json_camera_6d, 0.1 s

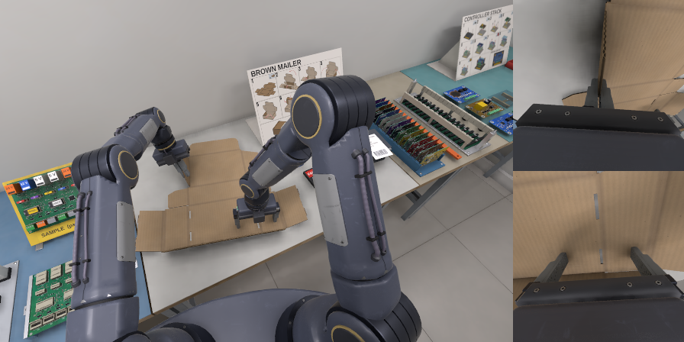R 0 163 799, 0 62 79, 98 -15 12, 110. L -258 8 890, 31 73 61, 95 -30 -11, 2. Base. Head -10 52. Camera 1544, 0 -62 -79
{"right": {"position": [0.000, 0.163, 0.799], "rotation": [-0.188, -0.773, 0.605, 0.982, -0.148, 0.116], "gripper": 0.110}, "left": {"position": [-0.258, 0.008, 0.890], "rotation": [-0.106, -0.611, 0.785, 0.946, -0.304, -0.109], "gripper": 0.002}, "base": [0.000, 0.000, 0.000], "head": [-0.175, 0.906]}

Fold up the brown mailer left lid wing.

{"right": {"position": [-0.001, 0.172, 0.810], "rotation": [-0.186, -0.773, 0.606, 0.983, -0.145, 0.116], "gripper": 0.110}, "left": {"position": [-0.266, 0.005, 0.879], "rotation": [-0.025, -0.687, 0.727, 0.835, -0.414, -0.362], "gripper": 0.000}, "base": [0.000, 0.000, 0.000], "head": [-0.177, 0.907]}
